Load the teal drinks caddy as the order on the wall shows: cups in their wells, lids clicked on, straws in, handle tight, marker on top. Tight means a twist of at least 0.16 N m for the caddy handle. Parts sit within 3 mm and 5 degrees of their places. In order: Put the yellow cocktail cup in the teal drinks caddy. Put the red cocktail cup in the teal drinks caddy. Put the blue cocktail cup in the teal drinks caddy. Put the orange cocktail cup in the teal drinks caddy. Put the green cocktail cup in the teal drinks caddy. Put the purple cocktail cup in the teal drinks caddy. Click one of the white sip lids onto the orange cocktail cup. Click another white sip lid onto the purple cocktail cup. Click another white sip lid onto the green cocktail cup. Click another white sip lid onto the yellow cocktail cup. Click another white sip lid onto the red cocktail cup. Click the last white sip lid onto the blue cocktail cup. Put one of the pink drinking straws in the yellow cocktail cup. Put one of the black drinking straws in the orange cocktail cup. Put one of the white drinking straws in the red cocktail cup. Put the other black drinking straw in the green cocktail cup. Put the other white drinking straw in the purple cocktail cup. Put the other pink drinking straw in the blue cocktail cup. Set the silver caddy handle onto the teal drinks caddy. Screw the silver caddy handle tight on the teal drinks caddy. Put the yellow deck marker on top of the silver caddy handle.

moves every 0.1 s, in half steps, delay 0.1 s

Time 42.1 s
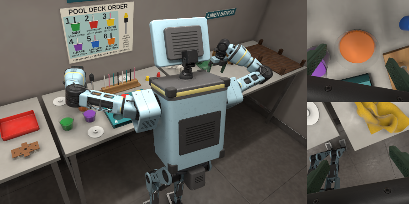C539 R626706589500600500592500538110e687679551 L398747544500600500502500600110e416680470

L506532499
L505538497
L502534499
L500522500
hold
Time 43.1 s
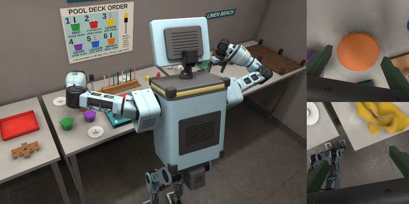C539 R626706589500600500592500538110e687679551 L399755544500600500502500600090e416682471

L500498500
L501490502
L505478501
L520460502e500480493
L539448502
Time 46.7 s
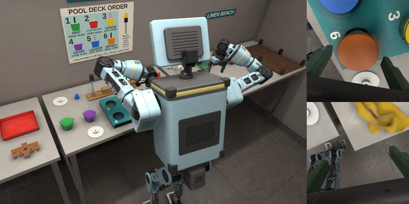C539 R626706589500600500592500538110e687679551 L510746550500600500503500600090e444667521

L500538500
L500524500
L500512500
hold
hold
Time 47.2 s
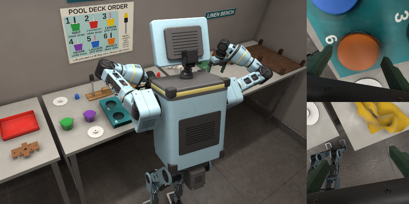C539 R626706589500600500592500538110e687679551 L511753551500600500503500600090e444672522

hold
L500504500500500500514
hold
hold
hold
L500492500
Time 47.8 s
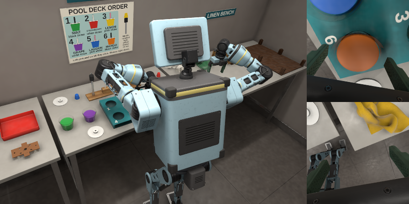C539 R626706589500600500592500538110e687679551 L510754551500600500503500600104e444672523

L500478500
L488462496
L464450487e469464460
L438452475500498500500
L417464466
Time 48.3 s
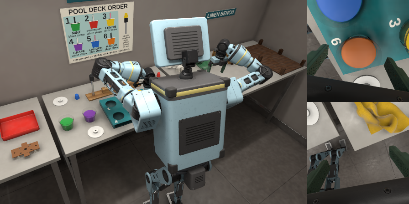C539 R626706589500600500592500538110e687679551 L505745549500600500502500600104e441668518

L405478462
L399486461500498500500
L399492461500498500506e444508391
L400496458498498501500e452512389
L401498460e464518393
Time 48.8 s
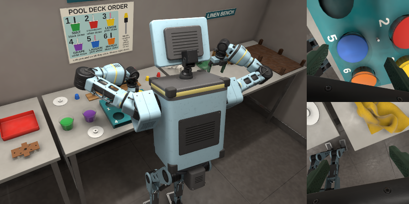C539 R626706589500600500592500538110e687679551 L479740538501600501501499600109e424667492

L399500461499498503500
L400500462501496502500
L399502461
L398500459498498501500
L399500461499498503500
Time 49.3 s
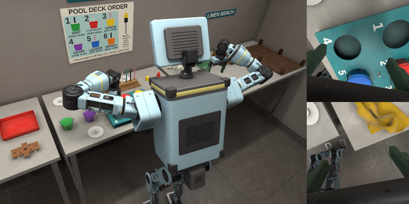C539 R626706589500600500592500538110e687679551 L452740527501600500499500600110e416675461

L397502462499498503500
L399502461
L399500461499498503500
L399500461499496503500
L398502459
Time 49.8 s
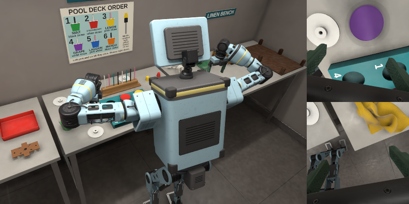C539 R626706589500600500592500538110e687679551 L425740515500600500497500600110e418684440

L399504461
L399504461498498501500e511516475
L399506461e509514483
L402512461501498502500e504508491
L408516464501498502500e502502496
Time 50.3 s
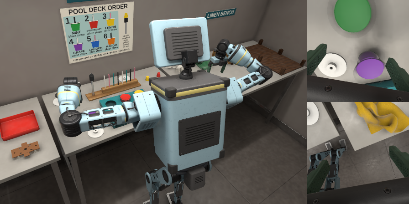C539 R626706589500600500592500538110e687679551 L397742504501600500495500600110e421689431

L429522471e502502503
L455522483499498503500
L478516495
hold
L500500500500500500500
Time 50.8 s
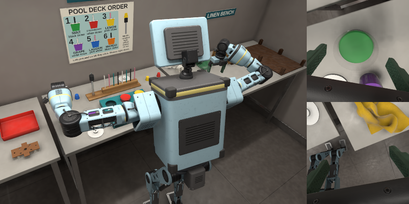C539 R626706589500600500592500538110e687679551 L384747499500600500494500600110e421689431

L500500500
hold
L503506501
L508512498
L508522498
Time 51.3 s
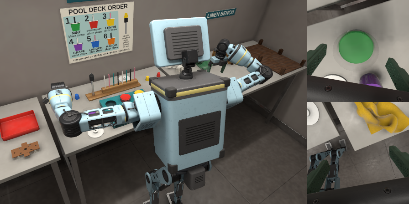C539 R626706589500600500592500538110e687679551 L384748499500600500494500600110e421689431

L505532497
L503534498
L502528499
L500516500
L500506500
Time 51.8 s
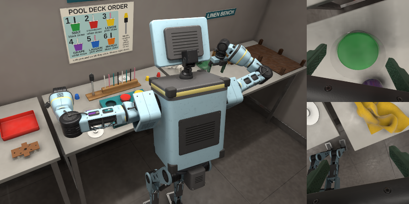C539 R626706589500600500592500538110e687679551 L385755498500600500494500600110e421690431

hold
hold
L500500500500500500470
hold
hold
hold
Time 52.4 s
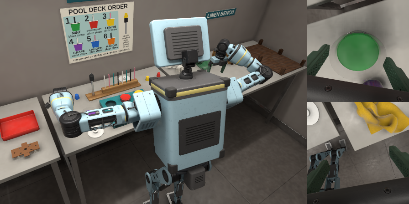C539 R626706589500600500592500538110e687679551 L385756498500600500494500600093e421690431

hold
hold
L500494500
L500486500
L501468502
L502448503
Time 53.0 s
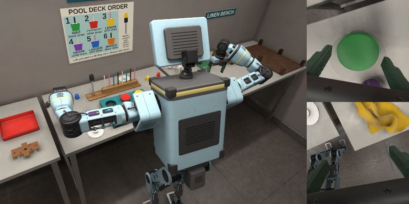C539 R626706589500600500592500538110e687679551 L385754498500600500494500600092e421690431

L513430513
L527422526
L545428540
L562442556
L573460566
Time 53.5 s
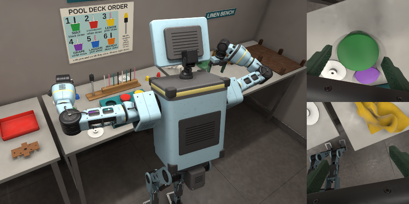C539 R626706589500600500592500538110e687679551 L393735505500600500494500600092e421688432

L576476568
L577488570502498499500
L580496571e488470557
L580500571e489464563
L577504570e491464571
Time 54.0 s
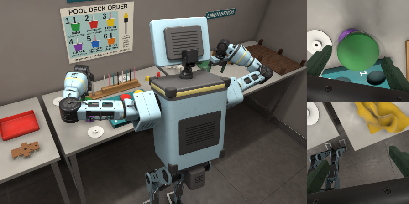C539 R626706589500600500592500538110e687679551 L413731524499600500493500600092e417681445

L579510569499500498500
L580510571
L577514570
L575522567e510480585
L566530558e512484574
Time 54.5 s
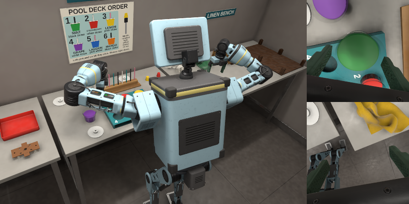C539 R626706589500600500592500538110e687679551 L435734543500600499493501600092e417673467

L551534546
L533532531
L517528516
L505516504
L502506499
